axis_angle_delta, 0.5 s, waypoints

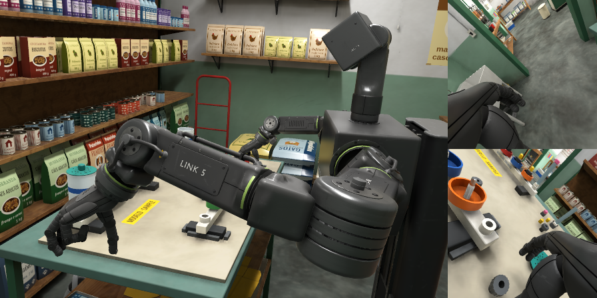R 361 -616 87, 0 0 -100, 99 15 0, 69, tips 13 -2 104, 20 80 106, 5 80 105, -8 34 55, -18 33 50. L 529 408 265, 0 0 -100, -98 -21 0, 69, tips 13 2 105, 20 -80 105, 5 -80 105, -8 -33 55, -18 -33 50. Base. Camera 243 923 598, 14 -95 -28, -99 -16 5

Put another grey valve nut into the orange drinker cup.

right position: 0.0 0.0 -4.2; rotation: -0.30 0.63 0.71 0.1; gripper: 4.3; thumb: 0.0 1.8 -0.1; index: 0.0 -1.2 -0.1; middle: 0.0 -1.2 -0.1; ring: 0.0 0.0 -0.2; little: 0.0 0.1 -0.1
left position: 0.0 0.0 0.0; rotation: -0.98 0.18 0.03 0.1; gripper: 6.9; thumb: 0.0 -0.1 0.0; index: 0.0 0.0 0.0; middle: 0.0 0.0 0.0; ring: 0.0 -0.1 -0.1; little: 0.0 0.0 0.0
base: 0.0 0.0 0.0
